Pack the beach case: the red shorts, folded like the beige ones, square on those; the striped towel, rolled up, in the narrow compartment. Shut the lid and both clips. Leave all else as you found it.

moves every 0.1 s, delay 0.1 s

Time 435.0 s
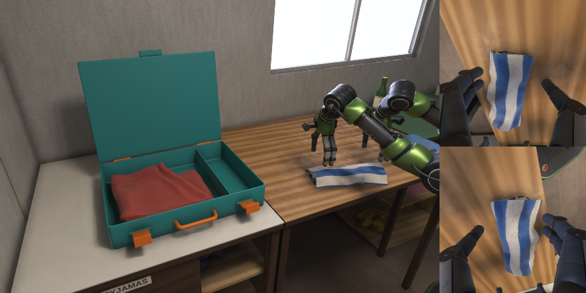C527 R638627492501600494514494401098t500441646i512557647m488557647e719604466 L587627484500600494486506599098t500558646i512443647m488443647e650606420

hold
hold
R501500500
hold
Re501495500 Le500495500
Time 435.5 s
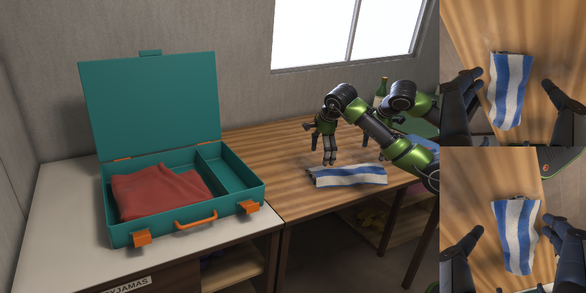C527 R638626492501600495514495401098t500441646i512557647m488557647e719604466 L586626484500600495486505599098t500558646i512443647m488443647e650606420

Re502492500 L502500500e502492499
Re503489500 Le503489498
Re504487500 Le503487497
Re504485500 Le503485497
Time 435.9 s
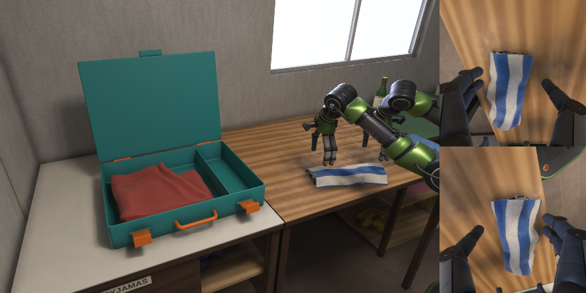C527 R638626492501600495514495401098t500441646i512557647m488557647e720602466 L587626484500600495486505599098t500558646i512443647m488443647e650604419

Re505483500 Le504483497
Re505482500 Le504482497
R502501500e506480500 Le504480497
Re505479500 L501499500e504478497
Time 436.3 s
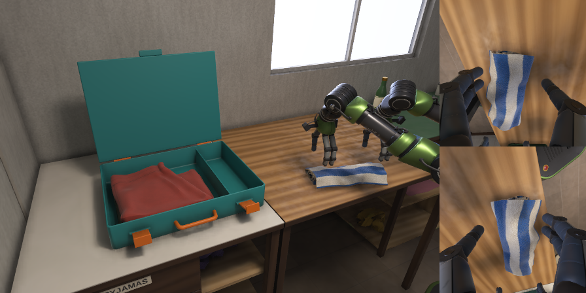C527 R638626492501600495514495401098t500441646i512557647m488557647e722597466 L587626484501600495486505599098t500558646i512443647m488443647e652599418

Re505478500 Le504477497
Re504477500 Le504477497
Re504477500 Le503477497
Re503477500 Le503477498
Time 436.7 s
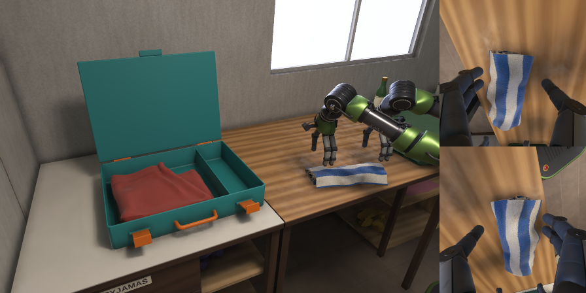C527 R638627492501600495514495401098t500441646i512557647m488557647e724589465 L587626484501600495486505599098t500558646i512443647m488443647e654591416

R501499499e503477500 Le502477498
Re502476500 Le502477498
Re502476500 Le502476499
Re501476500 Le501476499
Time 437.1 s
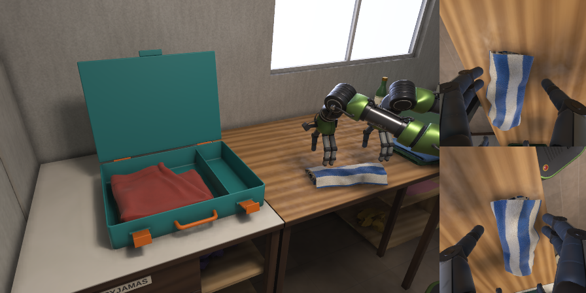C527 R638626491501600495514495401098t500441646i512557647m488557647e726579465 L587626484501600495486505599098t500558646i512443647m488443647e655581415

R502499500e501479500 Le501479500
Re500482501 L501498500e500482500
Re499486501 Le499486500
R501498500
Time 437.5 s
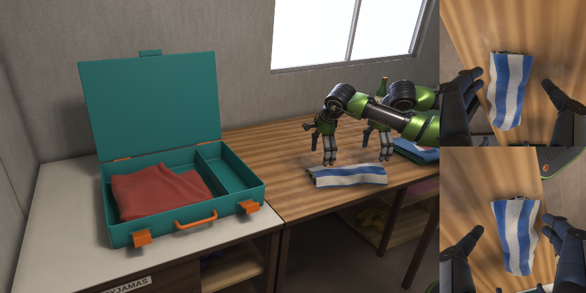C527 R638626491501600495514495401098t500441646i512557647m488557647e726574465 L587626484500600495486505599098t500558646i512443647m488443647e656576415

Re499492501 Le499492501
hold
hold
R502499500
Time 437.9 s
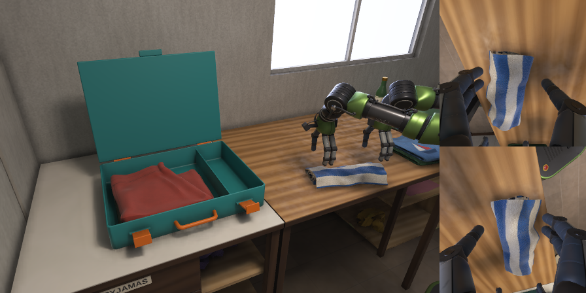C527 R638626491501600495514495401098t500441646i512557647m488557647e726571465 L586626484500600495486505599098t500558646i512443647m488443647e656573415

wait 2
Ri500501500 Li500499500
R501498500499502501500
R501497500498504502500
R501497500496508504500
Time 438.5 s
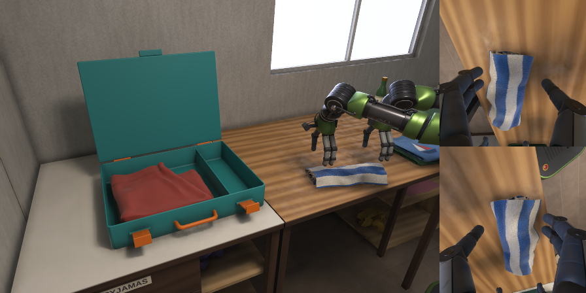C527 R638626491500600494513494401099t500441646i512557647m488557647e727571465 L586626484500600495486505599099t500558646i512443647m488443647e656573415

R502496500494510505500t500498500i500502500m500502500 Lt500502500i500498500m500498500
R502495500492514507500
R502494500491516508500
R502495500490518509500
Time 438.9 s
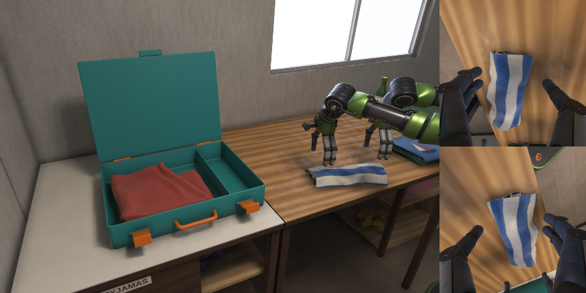C527 R638625491492599487500487401102t500440646i512559647m488558647e728572466 L586626484500600495486505599101t500560646i512441647m488441647e656573415

R502495500490519509500t500499499i500501499m500502499 L502498499501500500500t500501500i500499500m500498500
R502495500491519508500
R502494500491520507500t500499500i500502500 Lt500502500i500498500
R502495499491520507500t500499500m500501500 Li500499499
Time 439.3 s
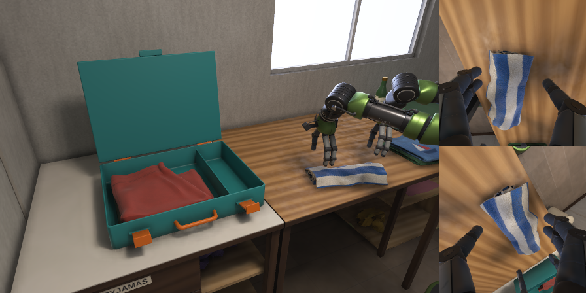C527 R638623491478595479480475405104t500439645i512560646m488560646e731573468 L587626484500600496486504599104t500561646i512440647m488440647e656573414

R502496499490520506500t500498500m500501500 L501500500i500498499m500499499
R502496499490519506500t500499500m500501500
R502495499491519506500t500499500i500501500m500501500 Lt500501500m500498500
R502496499491520505500t500499500
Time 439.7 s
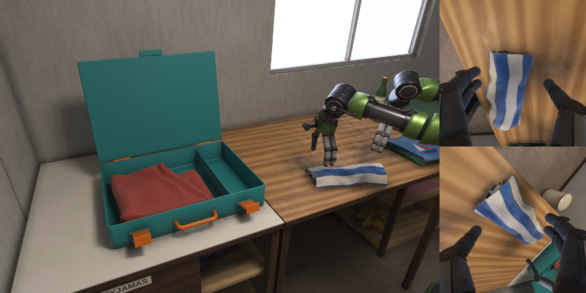C527 R638622491465590475460462416107t500437645i512561647m488561646e733574469 L587626484501600496486504599106t500562646i512439646m488439646e656573414

R502496499491521504500t500499500i500501500m500502500 L502499499501500500500t500502499i500499500
R502497499491521504500t500499500 Lt500501500
R501497499492521503500t500498500i500502500m500502500 Lt500502500i500498500m500499500
R501497499492521503500t500499500 Lt500501500
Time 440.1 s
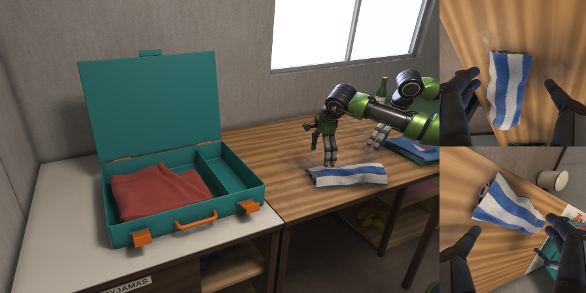C527 R638621490454586476443451433109t500436645i512562647m488563646e736575469 L587626484501600497486503599109t500564646i512438646m488437647e656573414

R501498499491521503500t500499500 Lt500501500m500499500
R502499498491521502500 Li500499500m500499500
R502499498492521501500t500499500i500501500m500501500 L502500499t500501500i500498500m500498500
R501499498492521501500 Lm500499500
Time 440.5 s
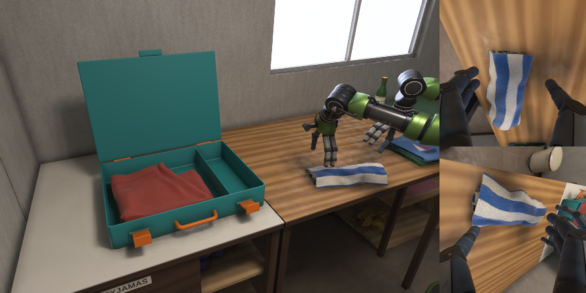C527 R638620490446582481430444455112t500435645i512564647m488564646e738576469 L587626484501600497486503599112t500565646i512436646m488436647e656573414

R501499499492521500500t500499500i500501500m500502500 Lt500501500m500499500
R501499499492521500500m500501500 L502499499501500500500
R501499499492521500500t500499500i500501500m500501500 Lt500501500i500499500m500499500
R500500498492521499500i500501500 L502500499t500501500
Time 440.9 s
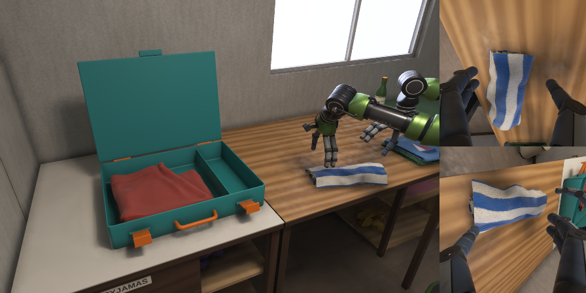C527 R637620490442580487422441480114t500434645i512565647m488565646e738576469 L587626484501600497486503599115t500566646i512435646m488435647e657573414

R500500498492521498500t500499500i500501500m500501500 L502500499t500501500i500499500m500499500
R500501498492521497500i500501500 L503500499
R501501498492521497500t500498500i500502500m500502500 L503500499t500501500i500499500m500499500
R501502498492521497500i500501500m500501500 Lm500499500
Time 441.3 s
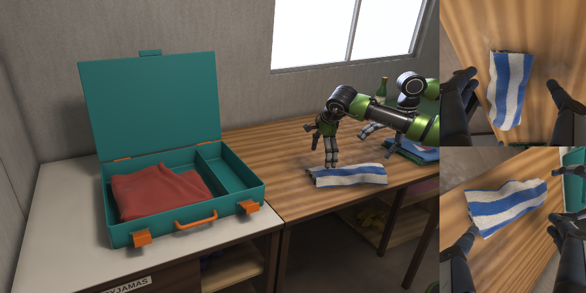C527 R637621489442581495419442507117t500432645i512567647m488567646e738576469 L587627483501600497486503599117t500568645i512433646m488434647e657574413

R501502498493521497500i500501500m500501500 L502500499501499501500t500501500i500499500m500499500
R500503498493521496500 L502500499t500501500m500499500
R500503498493521495500t500499500i500501500m500501500 L503501499t500501500i500499500m500499500
R500503499492521494500 Lt500501500m500499500
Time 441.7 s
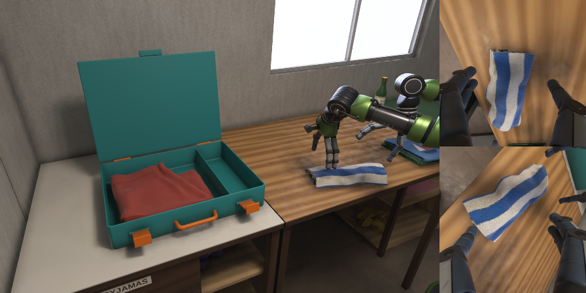C527 R637622489445583503422447533120t500431645i512568647m488568646e737576469 L588627483500600498485502599120t500569645i512432646m488432647e658574413

R500503499492520494500i500501500m500501500 L503501499t500501500i500499500m500499500
R500503499493520494500 L503501499
R500504499493520493500t500499500i500501500m500501500 L503501498t500501500i500499500m500499500
R500504499493520492500 L503501498
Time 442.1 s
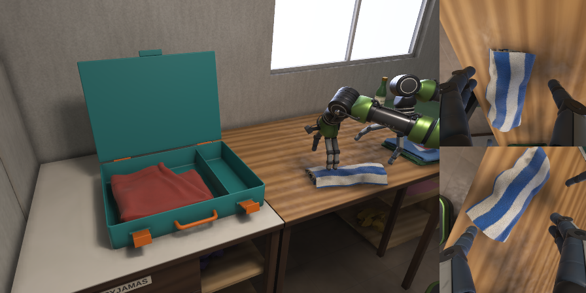C527 R637623489453588508429457556122t500430645i512569647m488569646e734574470 L588628483500600498485502599122t500570645i512431646m488431646e658575412

R500505499493520492500t500498500i500501500m500501500 L503501498501500500500t500502500i500498500m500499500
R500505499493520491500i500501500 L504502498t500501500m500499500
R499505499493520491500i500501500m500501500 L504502498t500501500m500499500
R499505499492519491500 L504502498
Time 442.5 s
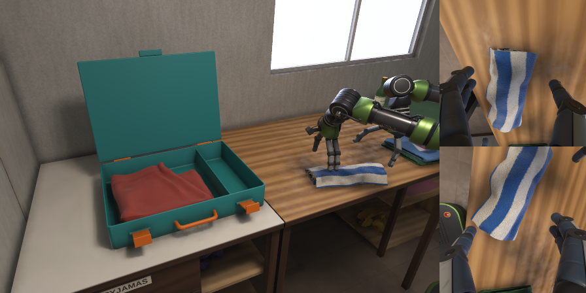C527 R636625488465593510442470576126t500428645i512571646m488571646e730572471 L589629482500600499485501599126t500572645i512429646m488429646e659575411

R500506499493519491500t500499500i500501500m500502500 L503501499t500501500i500499500m500499500
R500506499493519490500 L503501498
R500506499493518489500i500501500 L504501498t500501500m500499500
R499506499493518488500m500500501 L504502498
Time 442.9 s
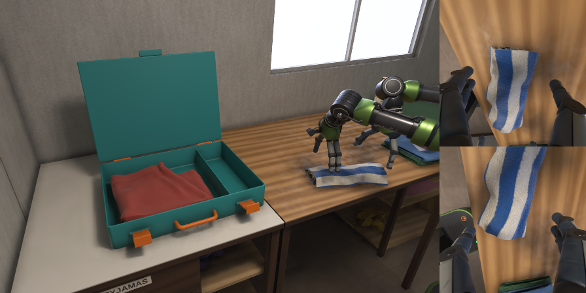C527 R636628488479597509459483589126t500427645i512572646m488573646e724569473 L590630482500600499485501599126t500573645i512428646m488428646e660576411

R499506499493518488500t500499501i500501501m500500501 L504503498t500501500i500499500m500499500
R499505499493516489500i500501500 L504503498501500500500i500499501
R500505500494513491500 L504502498
R501503500496510494500
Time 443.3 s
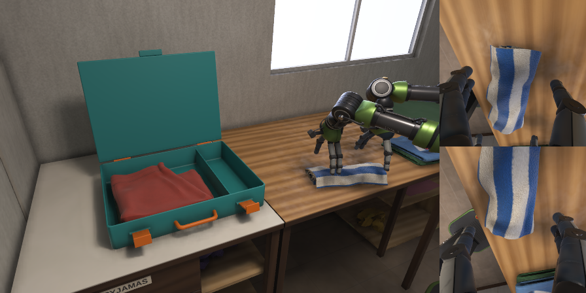C527 R636631488495600503477496597126t500425646i512573647m488573647e717563476 L591631481500600500485500599126t500574645i512426646m488427646e661576410

R501502500497508496500 L503500499
hold
R502500500499502499500
hold
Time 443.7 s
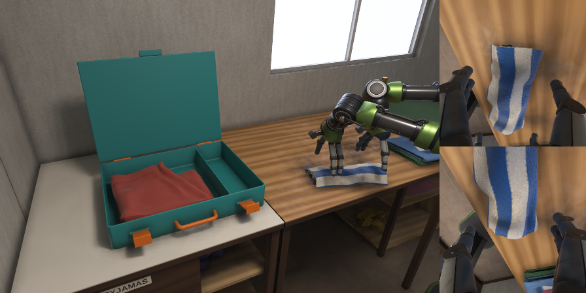C527 R635631488500600500485500599126t500425646i512573646m488573647e714560478 L591631481500600500485500599126t500574645i512426647m488427646e662577409

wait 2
R501502499 L501501500
R501504499 L501504500
R501508500 L501508500
R501511500 L501511499
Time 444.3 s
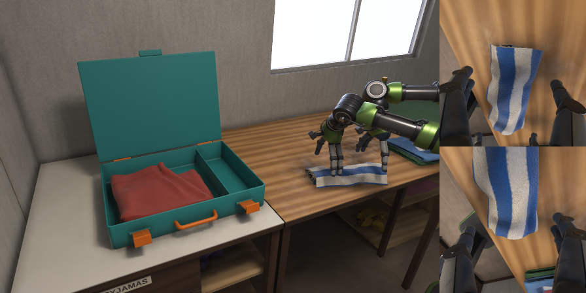C527 R636632488500600500485500599126t500425646i512573646m488573647e714560478 L591632481500600500485500599126t500574645i512426647m488427646e662577409

R502515500 L502515499
R502517500 L502518500
R502519500 L502519500
R502519500 L501519500
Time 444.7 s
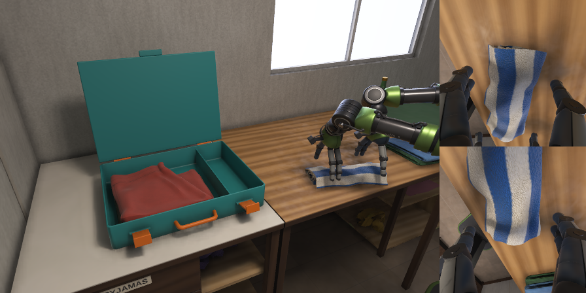C527 R636637488500600500485500599126t500425646i512573646m488573647e712558479 L591637481500600500485500599126t500574645i512426647m488427646e662577409

R501518500 L501517500
R501515500 L501515500
R502511500 L501511500
R502507499 L502508499
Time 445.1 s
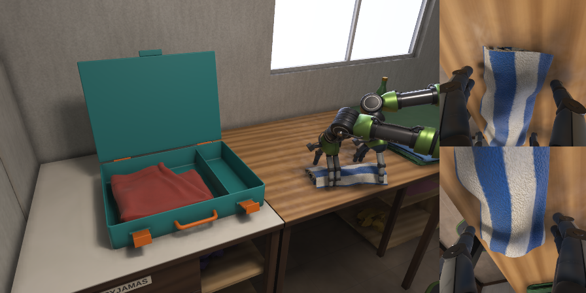C527 R635645488500600500485500599126t500425646i512573646m488573647e708553480 L591645481500600500485500599126t500574645i512427647m488427646e661576410

L502504499
R502500499
hold
L501499500
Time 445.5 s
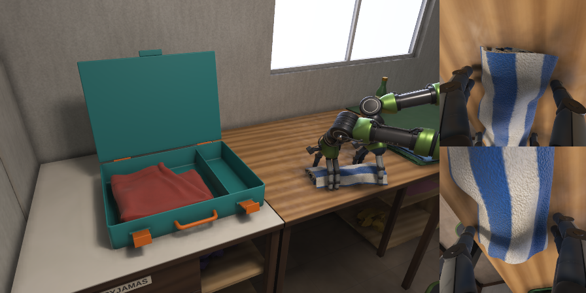C527 R635647488500600500485500599126t500425646i512573646m488573647e707552481 L591646481500600500485500599126t500574645i512427647m488427646e661576410

R502499500
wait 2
Ri500499501 Lt500499501i500501500m500501501
Rt500504501i500496501m500497501
Rt500503500i500497500m500498500 Lt500498500i500503499m500503500
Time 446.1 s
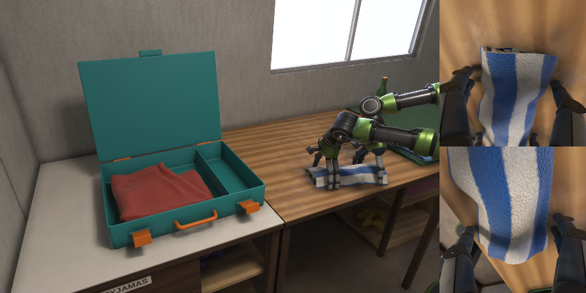C527 R635647488500600500485500599126t500425646i512573646m488573647e707552481 L591646481500600500485500599126t500574645i512427647m488427646e661576410

Rt500502501i500498501m500499501 Lt500496501i500501501m500503501
Rt500500499i500500499m500500499 Lt500499500i500501500m500501500
Rt500502500i500498500m500499500
Rt500503501i500497501m500497501
Rt500499500i500501500m500501500
Rt500500499i500500499m500499499 Lt500498500i500501500m500502500
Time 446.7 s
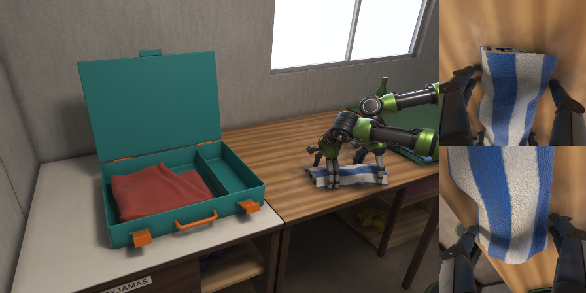C527 R635647488500600500485500599122t500430647i512569648m488570648e707552481 L591646481500600500485500599125t500572646i512430647m488429647e661576410

Rt500501500i500499500m500499500 Lt500497501
Rt500501499i500500499m500499499 Lt500499500
Rt500502500i500498500m500499500 Lt500498500i500501500m500501500
Rt500501499m500498499 Lt500499499i500502499m500502499
Rt500502500m500499500 Lt500499500i500501500m500501500
Rt500504501i500496501m500497501 Lt500497501i500503501m500503501
Rt500504501m500497501 Lt500499500i500501500m500501500
Lt500497500i500503500m500503500
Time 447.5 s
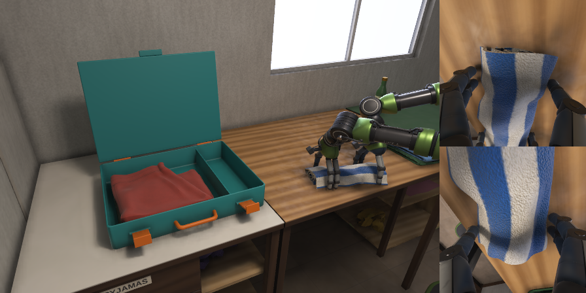C527 R635647488500600500485500599116t500433646i512566647m488567647e707552481 L591646481500600500485500599118t500568646i512433647m488433647e661576410

Rt500502500i500498500m500498500 Lt500502499i500499499m500499499
Lt500497500i500502500m500502500
Rt500502500i500499500m500499500 Lt500500499i500500499m500500499
Ri500499500m500498500 Lt500498500i500502500m500502500
Ri500498500
Rt500501500 Lt500497501i500502501m500502501
Rt500502500m500499500 Lt500498500i500503500m500503500
Ri500499500m500499500 Li500501500m500502500
